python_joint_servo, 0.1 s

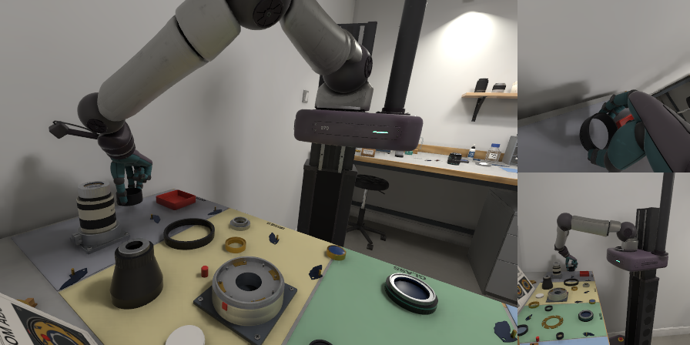R joints 24 82 -54 75 26 51 94, 275 -498 49, 0 0 -100, -93 -38 0, 51, tips 15 14 125, 24 81 125, 7 81 125, -10 43 56, -22 42 51. Torso joints 782. Base. Camera 727 -28 281, -93 -26 -26, -28 96 6
arm.servo_j([0.424, 1.438, -0.940, 1.301, 0.445, 0.899, 1.639])
arm.gripper.move(0.051)
arm.move_thumb(0.015, 0.014, 0.125)
arm.move_index(0.024, 0.081, 0.125)
arm.move_middle(0.007, 0.081, 0.125)
arm.move_ring(-0.010, 0.043, 0.056)
arm.move_little(-0.022, 0.042, 0.051)
torso.move(0.782)
base.move(0.000, 0.000, 0.000)

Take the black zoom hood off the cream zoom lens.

arm.servo_j([0.442, 1.493, -0.927, 1.255, 0.462, 0.908, 1.688])
arm.gripper.move(0.037)
arm.move_thumb(0.020, 0.063, 0.105)
arm.move_index(0.021, 0.053, 0.119)
arm.move_middle(0.006, 0.054, 0.116)
arm.move_ring(-0.010, 0.042, 0.056)
arm.move_little(-0.021, 0.042, 0.051)
